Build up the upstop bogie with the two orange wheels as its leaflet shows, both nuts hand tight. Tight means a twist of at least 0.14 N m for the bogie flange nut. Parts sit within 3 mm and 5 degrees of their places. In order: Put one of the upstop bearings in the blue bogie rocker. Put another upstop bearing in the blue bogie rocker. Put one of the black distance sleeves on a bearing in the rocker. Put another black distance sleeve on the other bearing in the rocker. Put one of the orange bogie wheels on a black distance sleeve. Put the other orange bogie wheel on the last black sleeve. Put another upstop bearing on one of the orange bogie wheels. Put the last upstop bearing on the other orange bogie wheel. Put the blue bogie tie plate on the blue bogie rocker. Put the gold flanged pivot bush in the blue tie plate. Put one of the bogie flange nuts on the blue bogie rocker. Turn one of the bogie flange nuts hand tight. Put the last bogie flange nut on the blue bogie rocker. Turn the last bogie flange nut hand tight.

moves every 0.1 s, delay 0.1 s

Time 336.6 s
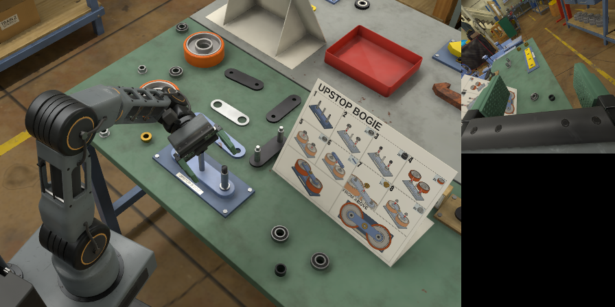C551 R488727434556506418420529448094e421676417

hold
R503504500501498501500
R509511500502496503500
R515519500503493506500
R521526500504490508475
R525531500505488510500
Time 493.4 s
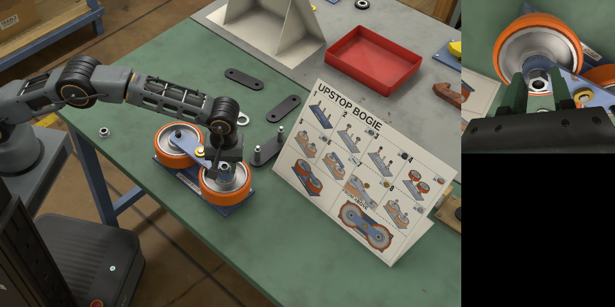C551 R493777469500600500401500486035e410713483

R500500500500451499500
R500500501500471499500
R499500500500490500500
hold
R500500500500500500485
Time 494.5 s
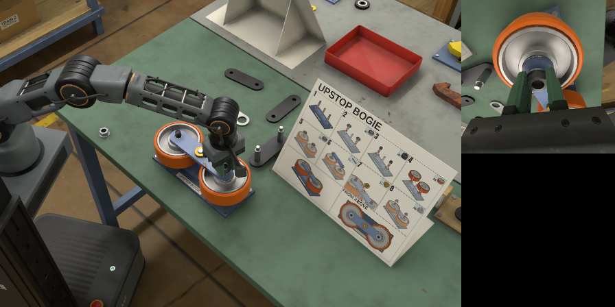C551 R492777469500600501418501442024e410713483

R500499500500523500496
R500500500500542500500
R500500500500550500500
R500500500501552500500
R500500500501553500500
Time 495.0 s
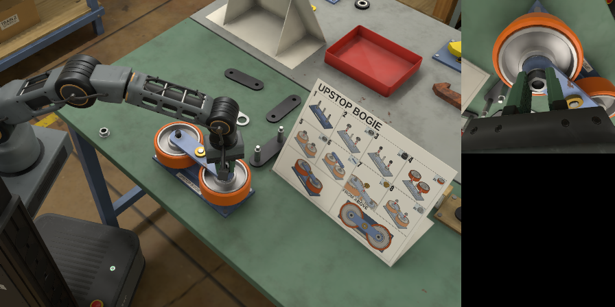C551 R492777469501600500400501502024e410712483

R500500500500553500500
R500500500500552500500
R500500500501552500500
R500500500501553500500
R500500500501553500500
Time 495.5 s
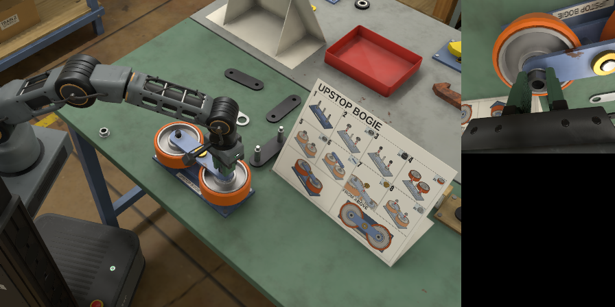C551 R493777469501600500448500585024e410712483

R500500500501553500500
R500500500501553500500
R500500500501552500500
R500500500501552500500
R500500501501552500500
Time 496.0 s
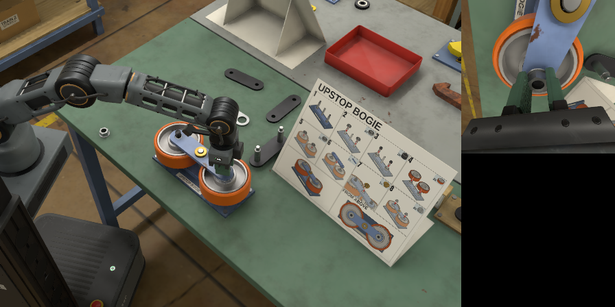C551 R493777469501600500553500585024e410712483

R500500501501553500500
R500500501501553500500
R500500501501552500500
R500500501501553500500
R500500501501553500500
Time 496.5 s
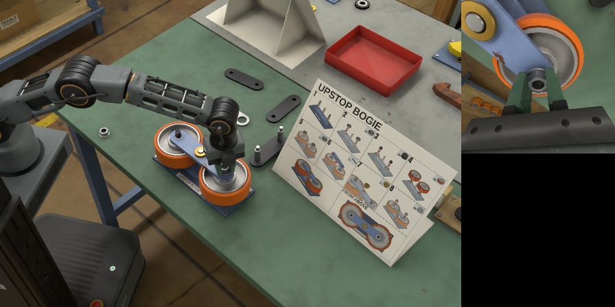C551 R492777469500600500600500499024e410713483

R500500501501552500500
R500500500501553500500
R500500500500553500500
R500500501500552500500
R500500501501552500500
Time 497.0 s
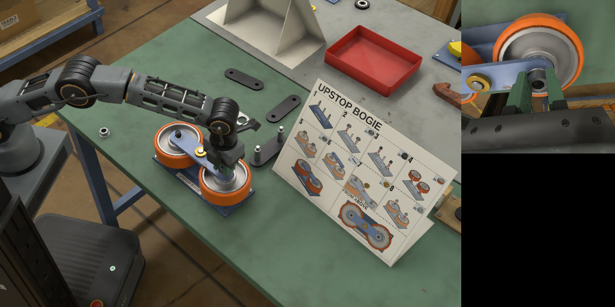C551 R492777469500600500561500421024e410713483

R500500501501549500500
R500500501500530500500
R500500500500510500500
hold
hold
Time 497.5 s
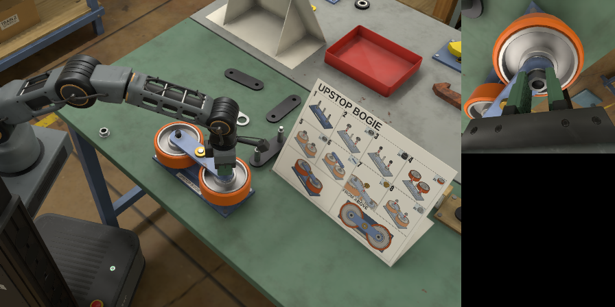C551 R492777469500600500509500400024e410713483

R500500500500500500512
hold
hold
hold
hold
hold
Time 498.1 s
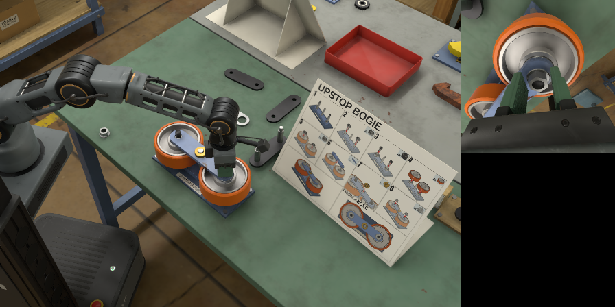C551 R492777469500600500509500400036e410713483

R500499500500496500500
R500499500500478500500
R500500500500458500500
R500500500500449500500
R500500500500448500500
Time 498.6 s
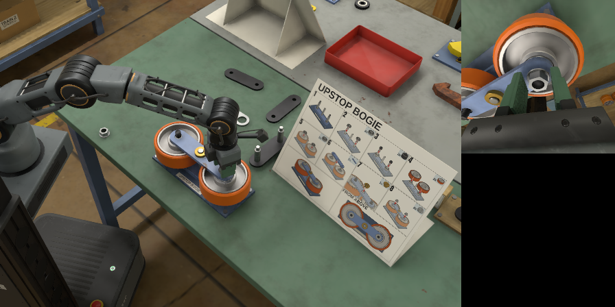C551 R492777469500600500566500425036e410713483

R500500500499447500500
R500500500499447500500
R500500501500448500500
R500500500500448500500
R500500500500447500500
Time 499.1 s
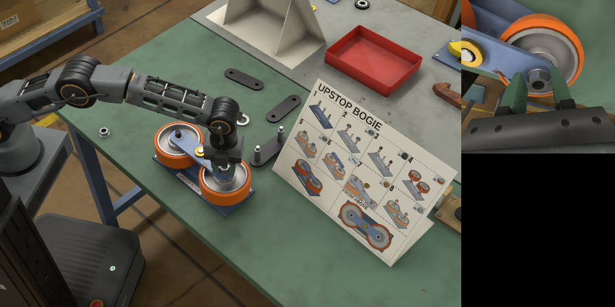C551 R493777469500600500600500505036e410713483

R500500500500447500500
R500500500500447500500
R500500500500447500500
R500500500499448500500
R500500500499448499500
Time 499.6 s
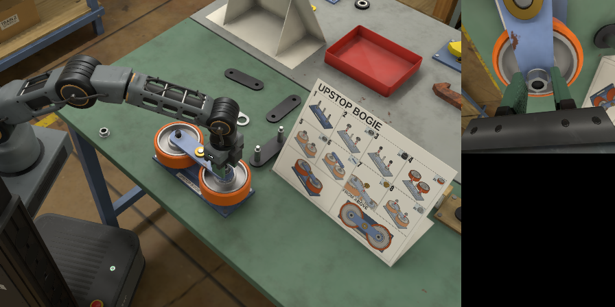C551 R493777469500600500548500587036e410713483

R500499500500448500500
R500499500500448500500
R500500500500447500500
R499500500499447500500
R500500500499447500500
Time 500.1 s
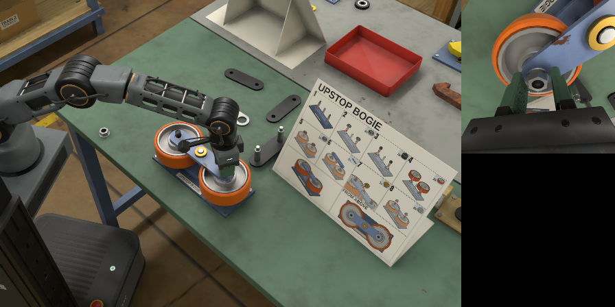C551 R492777469501600500443500582036e410712483

R500500501500448500500
R500500500500448500500
R500500500500447500500
R500500500499448500500
R500500500499447499500
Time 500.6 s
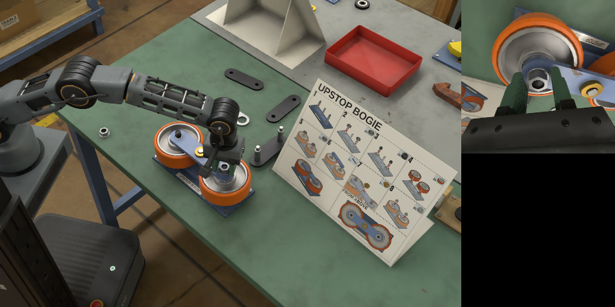C551 R493777469500600500400500496036e410713483

R500500500500448499500
R500500500500452500500
R500500500500469500500
hold
R499499500500499500500
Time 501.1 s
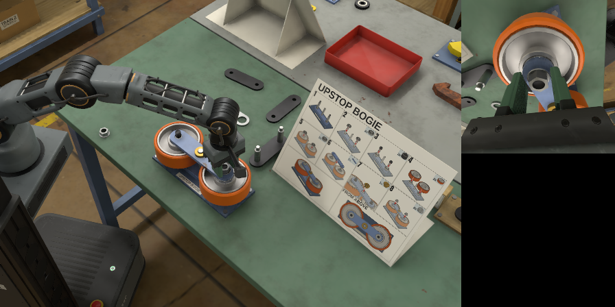C551 R493777470500600501418501442036e410713483

R500500500500500500485
R500500500
hold
hold
hold
hold
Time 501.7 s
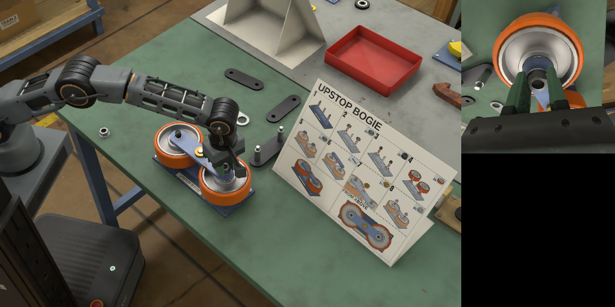C551 R492777469500600501418501442024e410712483

R500500500500504500500
R500500500500523500496
R500500500500542500500
R500500500500550500500
R500500500500553500500
